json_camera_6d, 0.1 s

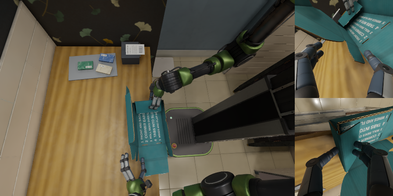R 21 25 797, -31 65 69, 13 75 -65, 34, tips 0 -21 145, 12 32 147, -12 28 147. L -61 285 675, -12 -79 59, 61 41 68, 104, tips 0 61 145, 12 -61 147, -12 -60 147. Base. Camera 1675, 7 -33 -94
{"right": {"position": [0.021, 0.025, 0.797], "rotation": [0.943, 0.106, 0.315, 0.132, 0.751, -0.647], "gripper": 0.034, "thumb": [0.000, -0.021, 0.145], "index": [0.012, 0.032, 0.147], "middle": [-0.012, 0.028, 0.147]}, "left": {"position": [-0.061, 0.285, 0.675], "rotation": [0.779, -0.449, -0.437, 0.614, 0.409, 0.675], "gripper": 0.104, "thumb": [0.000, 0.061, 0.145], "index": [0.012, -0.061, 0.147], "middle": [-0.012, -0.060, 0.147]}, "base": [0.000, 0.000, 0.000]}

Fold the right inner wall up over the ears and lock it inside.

{"right": {"position": [0.023, 0.026, 0.800], "rotation": [0.944, 0.101, 0.315, 0.133, 0.756, -0.641], "gripper": 0.020, "thumb": [0.000, -0.013, 0.142], "index": [0.012, 0.026, 0.146], "middle": [-0.012, 0.020, 0.146]}, "left": {"position": [-0.066, 0.254, 0.698], "rotation": [0.762, -0.463, -0.453, 0.634, 0.392, 0.666], "gripper": 0.100, "thumb": [0.000, 0.058, 0.145], "index": [0.012, -0.058, 0.147], "middle": [-0.012, -0.058, 0.147]}, "base": [0.000, 0.000, 0.000]}
